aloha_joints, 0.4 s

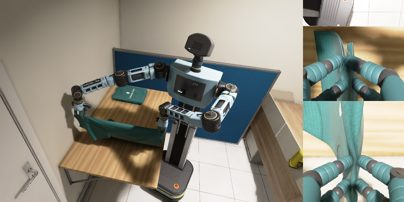R joints 68 55 -73 21 86 -77 -54, 466 -651 292, 0 -2 -100, 95 30 0, 2, tips 18 -7 131, 19 11 131, -19 8 132, -19 -10 132. L joints 85 -1 -109 106 -100 74 127, 279 -81 291, 0 0 -100, 95 31 0, 0, tips 18 -5 127, 19 -20 129, -19 -13 132, -19 4 131. Torso joints 927. Base. Camera 1117 208 1259, -71 -33 -62, -48 87 8
[1.488, -0.014, -1.897, 1.842, -1.746, 1.284, 2.208, 0.00, 0.018, -0.005, 0.127, 0.019, -0.020, 0.129, -0.019, -0.013, 0.132, -0.019, 0.004, 0.131, 1.194, 0.966, -1.274, 0.360, 1.499, -1.349, -0.937, 0.02, 0.018, -0.007, 0.131, 0.019, 0.011, 0.131, -0.019, 0.008, 0.132, -0.019, -0.010, 0.132, 0.927, 0.000, 0.000, 0.000]

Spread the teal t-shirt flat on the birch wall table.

[1.484, -0.015, -1.903, 1.839, -1.751, 1.279, 2.209, 0.00, 0.019, -0.026, 0.111, 0.019, 0.017, 0.107, -0.019, 0.032, 0.097, -0.019, -0.037, 0.095, 1.195, 0.943, -1.271, 0.319, 1.496, -1.344, -0.955, 0.00, 0.018, 0.023, 0.110, 0.019, -0.029, 0.098, -0.019, -0.036, 0.095, -0.019, 0.034, 0.096, 0.933, 0.000, 0.000, 0.000]
